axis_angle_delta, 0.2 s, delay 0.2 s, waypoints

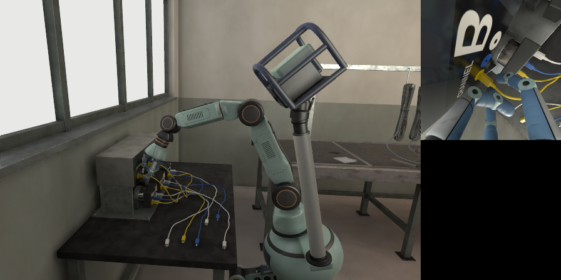R 591 -2 168, 43 20 -88, -90 9 -42, 28, tips 0 28 103, 17 9 146, -17 9 146. Base. Camera 253 1047 599, 5 -97 -24, -100 -6 3

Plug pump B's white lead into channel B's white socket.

position: -0.3 0.0 0.6; gripper: 2.8; thumb: 0.0 0.0 0.0; index: 0.0 0.0 0.0; middle: 0.0 0.0 0.0
base: 0.0 0.0 0.0
